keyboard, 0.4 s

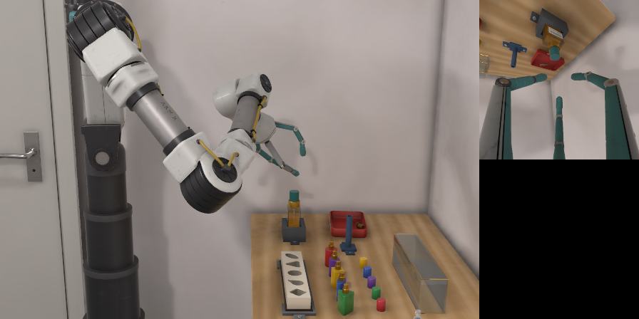R 146 469 1700, 57 69 44, -12 -46 88, 60, tips 0 -36 199, 32 18 199, -31 19 200. Base. Camera 684, 0 26 97, 100 0 0

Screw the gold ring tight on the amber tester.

> r10 s2 i2 q1 l2 x1
